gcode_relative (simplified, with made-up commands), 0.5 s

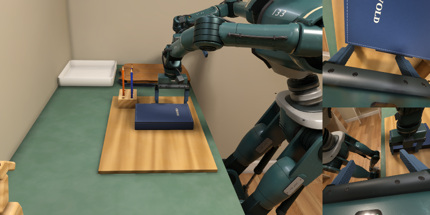R 325 -251 196, -17 87 -46, 98 16 -8, 110. L 419 -114 35, 1 0 -100, 100 -1 1, 102. Base. Camera 546 1025 545, -7 -91 -42, -100 6 3

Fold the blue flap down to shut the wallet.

T2 G91 G1 X0.5 Y-3.4 Z44.3 A0.2 B0.3 C0.3 S110.0
